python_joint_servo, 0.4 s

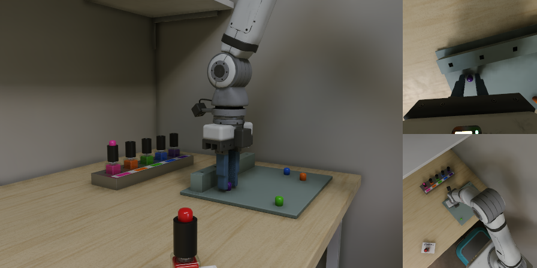R joints 5 43 114 0 23 5, 540 -40 26, 0 0 -100, -18 -98 0, 23. Torso joints 520. Camera 239 583 225, 50 -85 -14, -86 -51 1
arm.servo_j([0.085, 0.757, 1.981, 0.006, 0.407, 0.090])
arm.gripper.move(0.023)
torso.move(0.520)

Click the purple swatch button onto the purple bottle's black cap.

arm.servo_j([0.084, 0.757, 1.981, 0.006, 0.408, 0.087])
arm.gripper.move(0.000)
